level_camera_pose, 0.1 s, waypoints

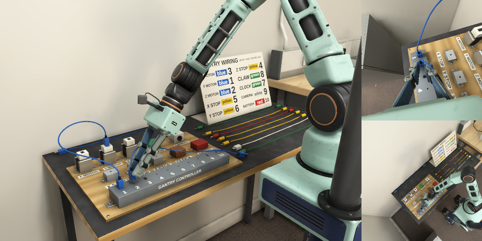R -121 428 733, -49 79 -37, -59 0 80, 16. Base. Camera 514, 0 37 93, 100 1 0
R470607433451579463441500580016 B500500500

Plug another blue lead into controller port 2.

R470609433451579463441500580000
